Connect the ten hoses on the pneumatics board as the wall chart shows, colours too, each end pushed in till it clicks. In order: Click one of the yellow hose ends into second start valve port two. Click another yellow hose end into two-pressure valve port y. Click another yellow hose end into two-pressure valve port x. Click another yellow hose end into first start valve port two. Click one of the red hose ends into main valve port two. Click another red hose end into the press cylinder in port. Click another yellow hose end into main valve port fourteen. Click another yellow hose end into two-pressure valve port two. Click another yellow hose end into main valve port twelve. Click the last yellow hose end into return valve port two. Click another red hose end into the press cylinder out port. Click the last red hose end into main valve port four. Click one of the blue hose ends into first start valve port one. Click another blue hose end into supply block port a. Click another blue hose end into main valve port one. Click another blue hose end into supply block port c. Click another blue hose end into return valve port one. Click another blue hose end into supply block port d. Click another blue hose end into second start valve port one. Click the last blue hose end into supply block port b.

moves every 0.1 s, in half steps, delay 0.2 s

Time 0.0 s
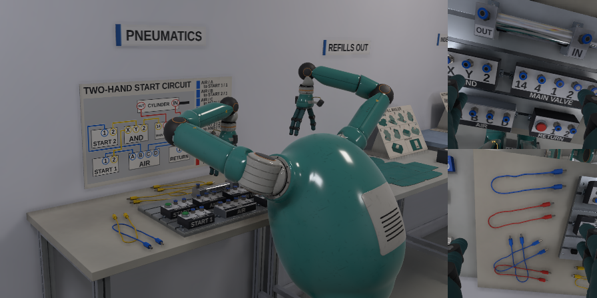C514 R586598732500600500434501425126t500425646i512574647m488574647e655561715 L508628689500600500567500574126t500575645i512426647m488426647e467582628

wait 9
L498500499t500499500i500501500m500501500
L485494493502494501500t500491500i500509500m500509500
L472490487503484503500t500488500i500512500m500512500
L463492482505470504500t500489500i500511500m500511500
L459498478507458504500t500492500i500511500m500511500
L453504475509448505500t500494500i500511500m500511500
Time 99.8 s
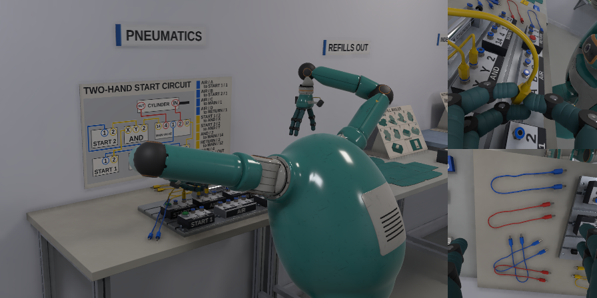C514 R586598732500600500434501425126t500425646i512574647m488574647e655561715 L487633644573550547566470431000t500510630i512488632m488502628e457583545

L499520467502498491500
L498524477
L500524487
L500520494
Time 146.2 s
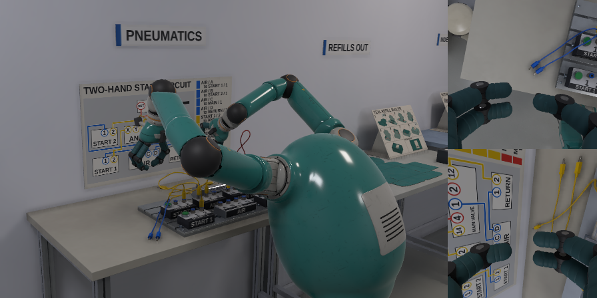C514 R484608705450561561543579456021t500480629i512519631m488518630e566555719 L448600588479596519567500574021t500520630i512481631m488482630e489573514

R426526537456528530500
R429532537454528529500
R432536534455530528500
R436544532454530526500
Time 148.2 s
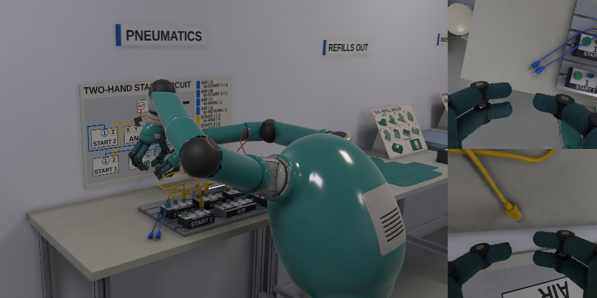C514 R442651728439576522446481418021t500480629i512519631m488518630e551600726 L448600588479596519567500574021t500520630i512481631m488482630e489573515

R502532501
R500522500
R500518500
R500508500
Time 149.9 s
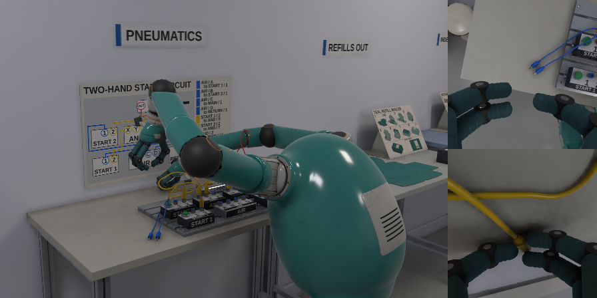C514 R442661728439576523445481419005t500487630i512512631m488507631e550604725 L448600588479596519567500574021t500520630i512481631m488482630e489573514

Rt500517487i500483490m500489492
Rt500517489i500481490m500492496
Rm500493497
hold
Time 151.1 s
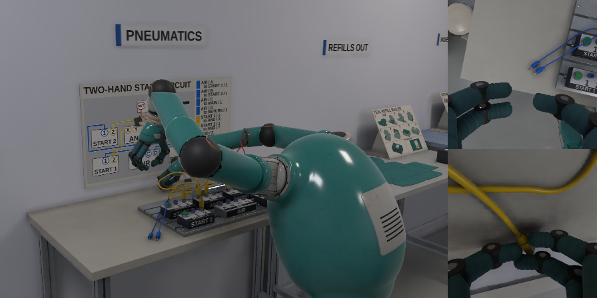C514 R442659728440576523445481419000t500491629i512514631m488498627e550604725 L448600588479596519567500574021t500520630i512481631m488482630e489573514

R501438498508496494500
R505424497522490487500i500486493
R510418488535482480500
R520420480542476473500e486428473
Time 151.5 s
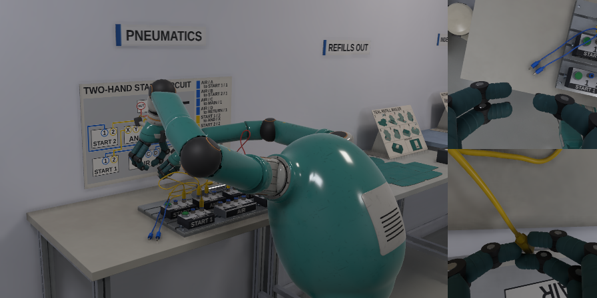C514 R443647728441577525446487417000t500491630i512513632m488500628e551598726 L448600589479596519567500574021t500520630i512481631m488482630e489573514

R531426473546474468500t500509494i500486492m500498499
R540430466547474464500
R548440459545474460500t500511493i500484491m500496498
R555446455544474458500t500513492i500482490m500495497
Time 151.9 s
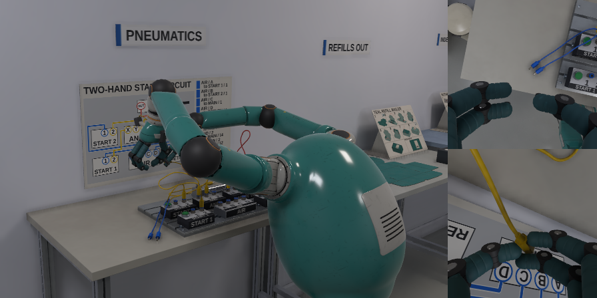C514 R448631723452578540463524410000t500491630i512513632m488500627e549584721 L448600588479596519567500574021t500520630i512481631m488482630e489573514

R559458453540474456500t500514490i500481489m500494496
R564464450539474452500t500516488i500480487m500493494e494450461
R565474448537476450500t500518486i500478485m500491493e494450455
R568482445533476449500
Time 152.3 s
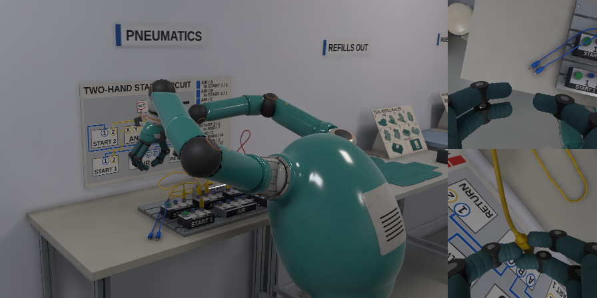C514 R461620714467576556495558419000t500491630i512513632m488499628e547572714 L448600588479596519567500574021t500520630i512481631m488482630e489573514

R569488443531476445500i500477485m500491493
R571498445530478444500
R569506443525480443500e484474445
R569514443524480441500e485470435
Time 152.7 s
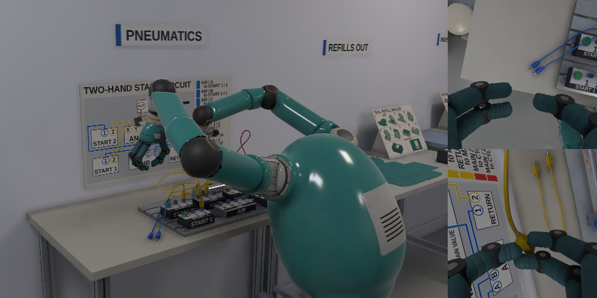C514 R476616702483570570534570438000t500491630i512513632m488498628e546563705 L448600588479596519567500574021t500520630i512481631m488482630e489573515

R567522446521482442500e484472426
R563532451517484441500e479490432
R553540456514486444500e478500434
R543548465512490449500t500517488m500492494e473516443
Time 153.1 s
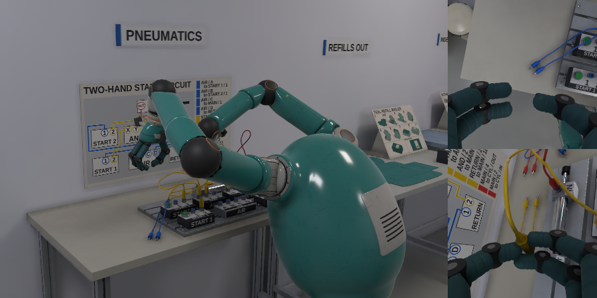C514 R491619691500560580570557457000t500491630i512513632m488498628e543557692 L448600588479596519567500574021t500520630i512481631m488482630e489573515

R532550475508494462500t500515490i500479487m500494495e475524458
R520552486504496477500t500511493i500482489m500496497e482520466
R511540493t500508496i500485491m500499499e490510475
R503518497e496502489
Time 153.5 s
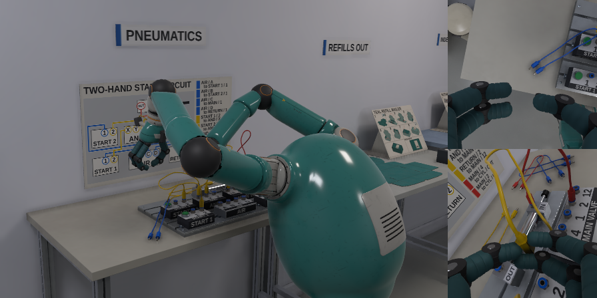C514 R500629684513552584588533466000t500491630i512513632m488498628e538559680 L448600588479596519567500574021t500520630i512481631m488482630e489573515

hold
hold
hold
R500500500
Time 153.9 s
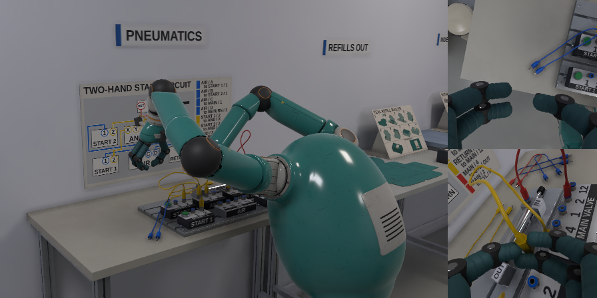C514 R500633683514552585589531466000t500491630i512513632m488498628e536561677 L448600588479596519567500574021t500520630i512481631m488482630e489573514

hold
hold
R491504492506502500500
R483510483510502501500
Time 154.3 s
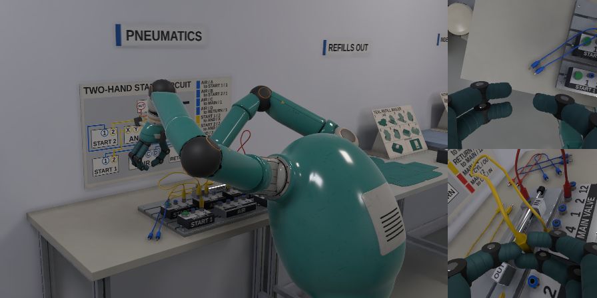C514 R500633683514552584589531466000t500491630i512513632m488499628e536561677 L448600588479596519567500574021t500520630i512481631m488482630e489573514

R478516479512502502500
R480520480510502503500
R485522487
R492522494
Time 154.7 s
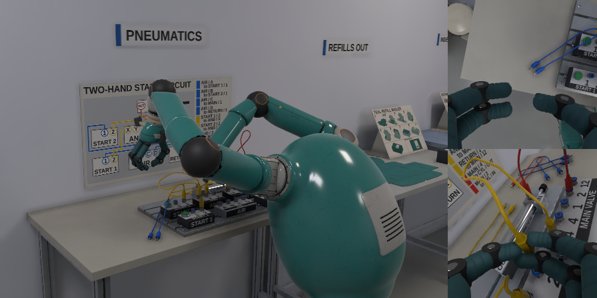C514 R497635680515546587588534467000t500491630i512513632m488499628e533565672 L448600588479596519567500574021t500520630i512481631m488482630e489573514

R497520497500498500500
R498518499t500510493i500487494
R500516500
R500514500
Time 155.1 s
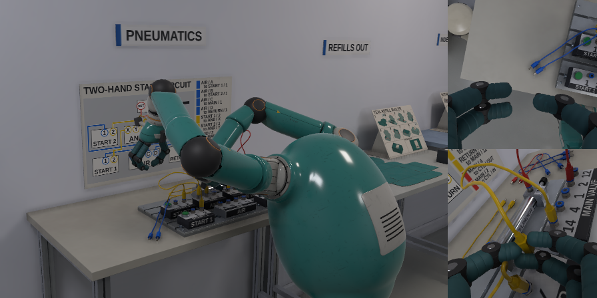C514 R495639679515545588588535468000t500491630i512513632m488499628e531570669 L448600588479596519567500574021t500520630i512481631m488482630e489573514

R500512500
R500512500e499502492
R500512500e497508495
R500514497t500511492i500486493m500498498e497510497
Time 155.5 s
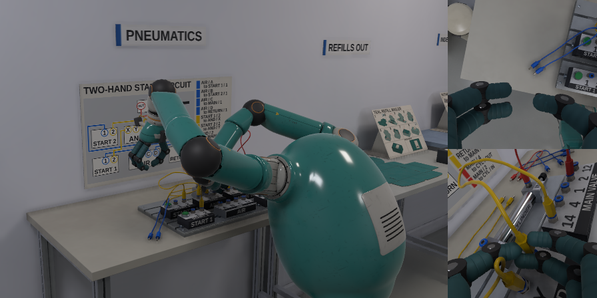C514 R495642679514545588588535468000t500491630i512513632m488499628e530572669 L448600588479596519567500574021t500520630i512481631m488482630e489573514

R500512500t500513491i500484492m500496497e498504496
R500506500t500515489i500483491m500495496e498502496
Rt500516488i500481490m500493495
Rt500518486i500480489m500492494
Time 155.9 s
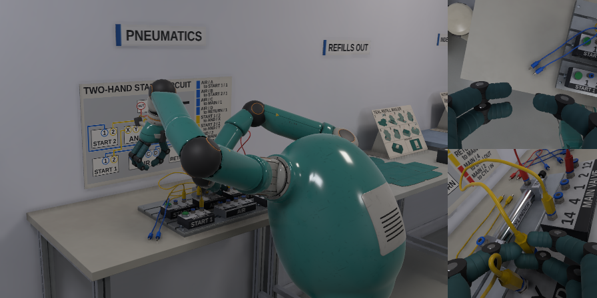C514 R495644679514545588588535468000t500491630i512513632m488498628e530573668 L448600588479596519567500574021t500520630i512481631m488482630e489573515

Rt500520484i500478487m500491492
hold
R500506500
R500510500
R500514500
R500520500
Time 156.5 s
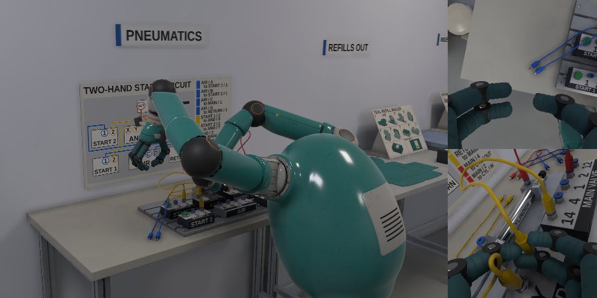C514 R495644679514545588588535468000t500491630i512513632m488498628e530573668 L448600588479596519567500574021t500520630i512481631m488482630e489573515

R500524500
R501528498
R500522500
hold
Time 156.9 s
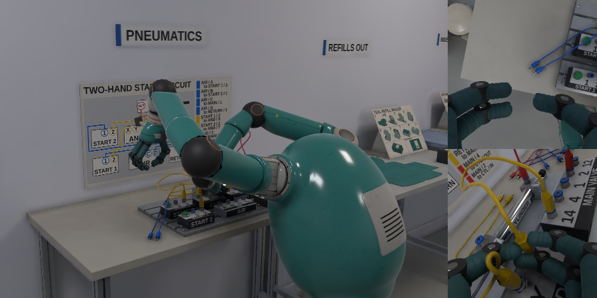C514 R495645679514545588588535468000t500491630i512513632m488498628e530574668 L449600588479596519567500574021t500520630i512481631m488482630e489573514

hold
hold
hold
hold
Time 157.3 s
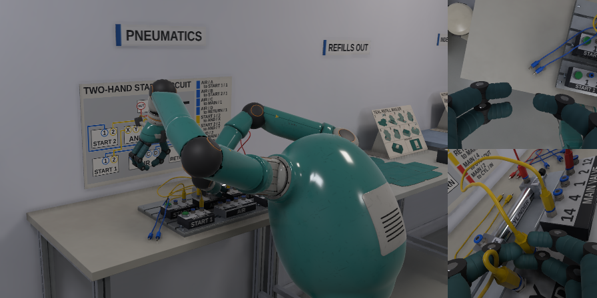C514 R495645679514544589588536468000t500491630i512513632m488498628e529575668 L449600588479596519567500574021t500520630i512481631m488482630e489573514

hold
R500510500
R500500500
R500498500
hold
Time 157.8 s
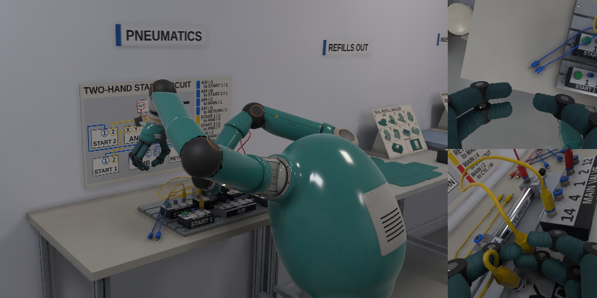C514 R495645679514545588588535468000t500491630i512513632m488498628e529574668 L449600588479596519567500574021t500520630i512481631m488482630e489573515

Rt500516487i500480489m500493494
Rt500513490i500483491m500496496
Rt500510493i500486493m500498498
Rt500511493i500485493
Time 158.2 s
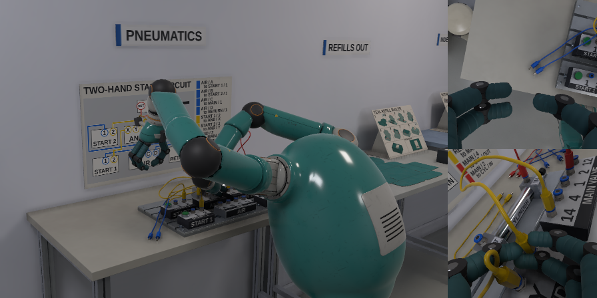C514 R495645678514545588588535468000t500491630i512513632m488498628e530574668 L448600588479596519567500574021t500520630i512481631m488482630e489573515

Rt500512492m500497498
Rt500508496i500488496m500501501
Rt500492507i500504506m500516509
R500496500t500474512i500522511m500535515
R499494502t500467512i500529511m500535514
R503492500t500468507i500528507m500540513
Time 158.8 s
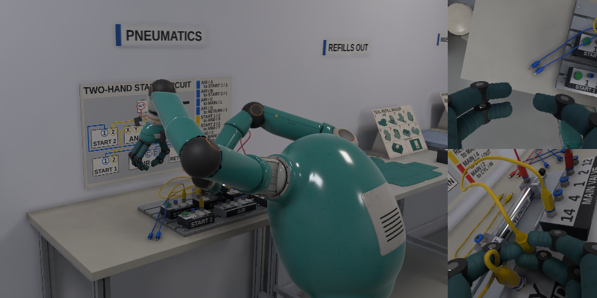C514 R495645678514545588588535468000t500491632i512513634m488500630e530574668 L448600588479596519567500574021t500520630i512481631m488482630e489573514

R508490497t500477501i500514502m500545510
R511478493i500504501m500549508
R510466488t500496497i500499500m500554504
R502460486t500504500i500499500m500521501e510474488
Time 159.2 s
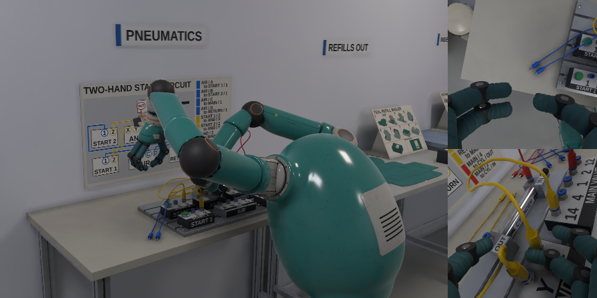C514 R493643677514545588588536468057t500454644i512544645m488513638e530573667 L448600588479596519567500574021t500520630i512481631m488482630e489573514

R495460478t500507501m500494501
R494458476m500484502
R497456479
R498458480m500493500
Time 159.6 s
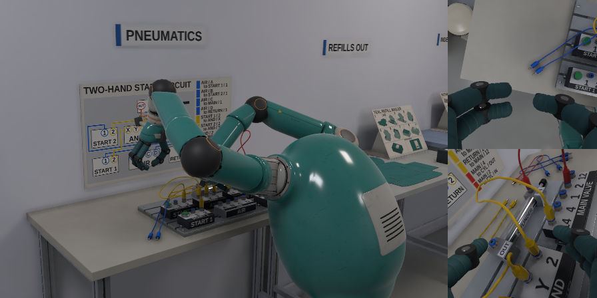C514 R494635674514545588588535468080t500452643i512543645m488556645e532568665 L448600589479596519567500574021t500520630i512481631m488482630e489573515

R496458480
R496458480
R497458479e511480481
R497458479e512478476
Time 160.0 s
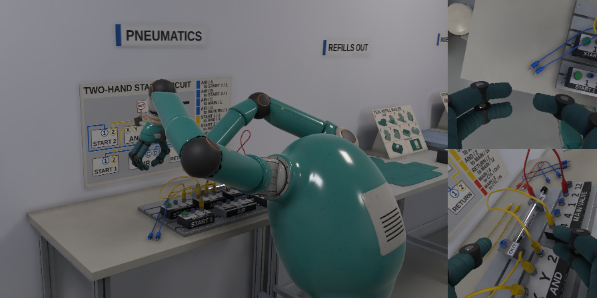C514 R493625669514545588588535468071t500455644i512543645m488544645e533565663 L448600588479596519567500574021t500520630i512481631m488482630e489573515

R497460479e514480475
R497470485e511486481
R500486494
hold
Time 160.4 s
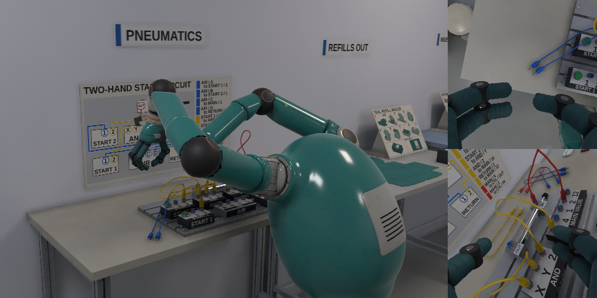C514 R493616665514545588588535468070t500455644i512543645m488543645e536560658 L448600588479596519567500574021t500520630i512481631m488482630e489573514

hold
R502500504
R516498521
R532496543
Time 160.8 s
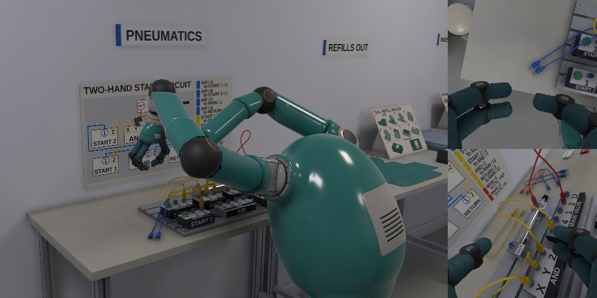C514 R493614664514545588588535468070t500455644i512543645m488543645e537559657 L448600588479596519567500574021t500520630i512481631m488482630e489573515

R549494566e525456560
R560494580e534450571
R564494586e540452576
R562494584e543460576
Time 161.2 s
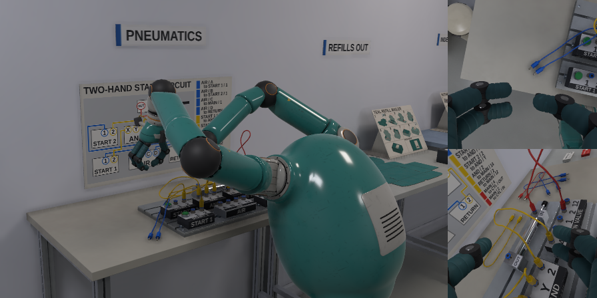C514 R499614672514545588588535468070t500455644i512543645m488543645e540553666 L448600588479596519567500574021t500520630i512481631m488482630e489573515

R564492586498502499500e549464576
R564492586e553468574
R563492583e555474571
R565492584e560478572
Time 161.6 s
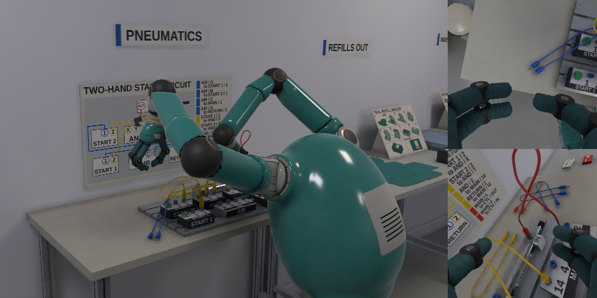C514 R513612691514545588588535468070t500455644i512543645m488543645e550544682 L448600588479596519567500574021t500520630i512481631m488482630e489573514

R564494586e564482570
R562492584e569486567
R565492584e575490566
R563492583e578506577
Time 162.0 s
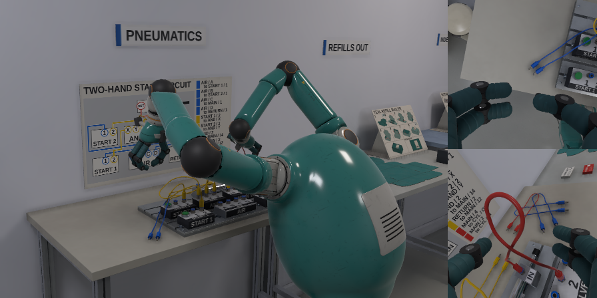C514 R527611709514545588588535468070t500455644i512543645m488543645e563539697 L448600588479596519567500574021t500520630i512481631m488482630e489573514

R562494584e585520585
R562496584e593526579
R564492586e603536577
R565492584e611544571
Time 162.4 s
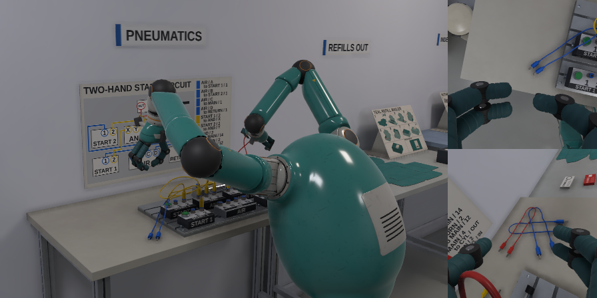C514 R541609728514546588588535468070t500455644i512543645m488543645e580540714 L448600588479596519567500574021t500520630i512481631m488482630e489573514

R564492586e614560566
R561492583e615574559
R549494566e594562538
R536496547e565544519
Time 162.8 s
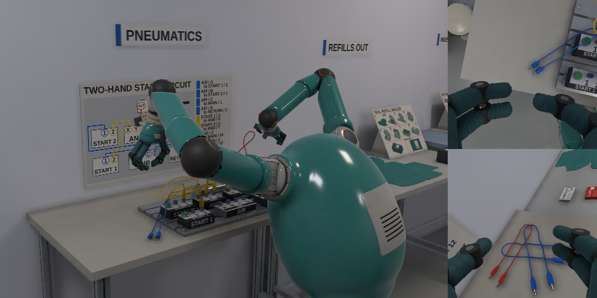C514 R555608746515546588588535467070t500455644i512543645m488543645e605550730 L448600588479596519567500574021t500520630i512481631m488482630e489573514

R517498523
R505500507
hold
R500500500
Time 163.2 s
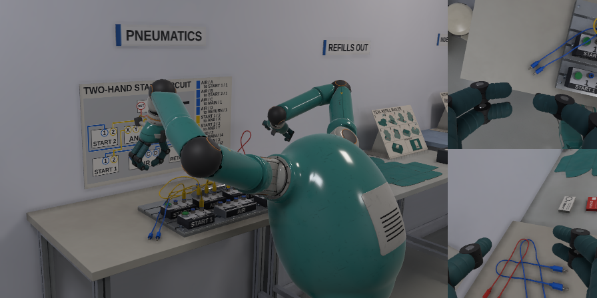C514 R563607757515546588588535467070t500455644i512543645m488543645e620560735 L449600588479596519567500574021t500520630i512481631m488482630e489573514

hold
hold
B500498499
B498495497
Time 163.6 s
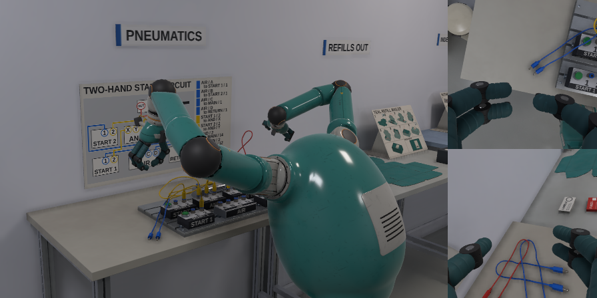C514 R563607757515545588588535467070t500455644i512543645m488543645e620560735 L448600588479596519567500574021t500520630i512481631m488482630e489573515

R500500503500498500500 B496489495
B494483493
B492478490
B490474488
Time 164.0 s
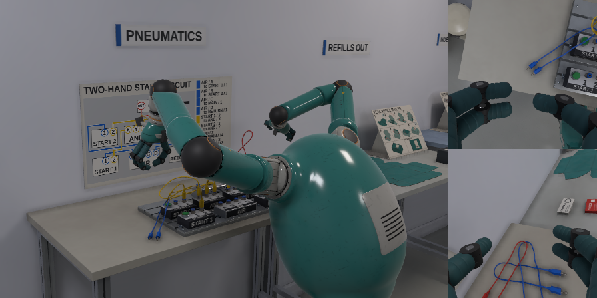C514 R565607758515545588588535467070t500455644i512543645m488543645e623560736 L449600590479596519567500574021t500520630i512481631m488482630e491573516

B489471486
R501500498 B489468485
B488465483
B487464483
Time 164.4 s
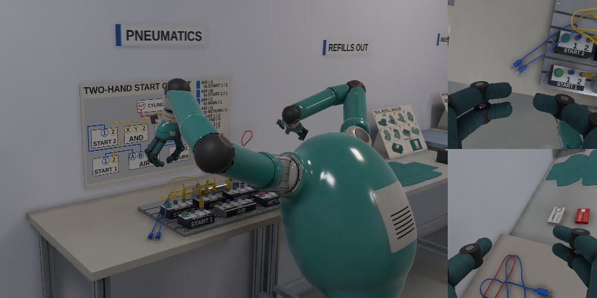C514 R582607764518545587587535464070t500455644i512543645m488543645e638560740 L460600601480596520570500571021t500520630i512481631m488482630e498573525

B486464483
B487464483
B487466484
B488468485
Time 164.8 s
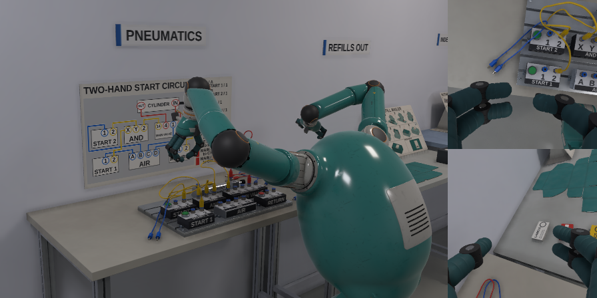C514 R604607772522545586585535460070t500455644i512543645m488543645e659560744 L474600615481596521574500568021t500520630i512481631m488482630e508573537

B490472486
B491475488
B493480490
B495485493
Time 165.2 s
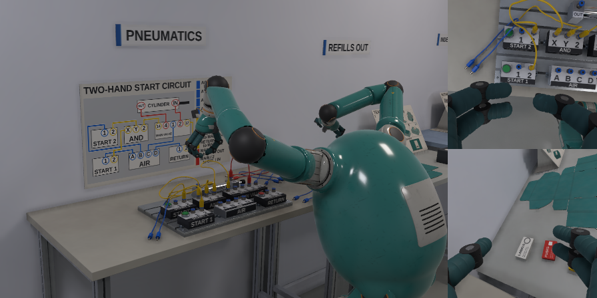C514 R625607778526545585583535456070t500455644i512543645m488543645e678560748 L488600627482596522577500564021t500520630i512481631m488482630e518573548

B496490495
B498495498
hold
hold
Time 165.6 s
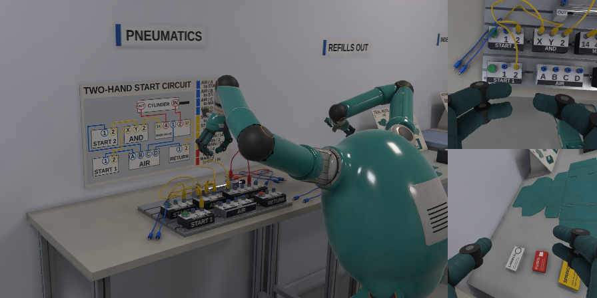C514 R636607780528545585582535454070t500455644i512543645m488543645e688560749 L495600633482596522578500563021t500520630i512481631m488482630e523573553

hold
hold
hold
L501484517501496498500
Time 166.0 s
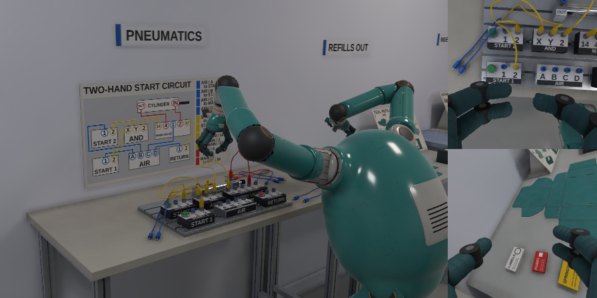C514 R636607780528545585582535454070t500455644i512543645m488543645e689560749 L495600632482596522578500562021t500520630i512481631m488482630e523573553

L500470537504490495500
L499472557508478488500
L499480572510468482500
L500488587512460476500
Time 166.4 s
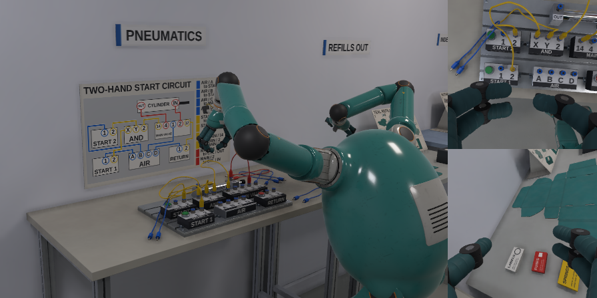C514 R636607780528545585582535454070t500455644i512543645m488543645e689560749 L495597636483596523576498565021t500520630i512481631m488482630e519573557

L499494597512454474500
L500500605512450471500
L500504608512450471500
L500510608510450469500e464516588
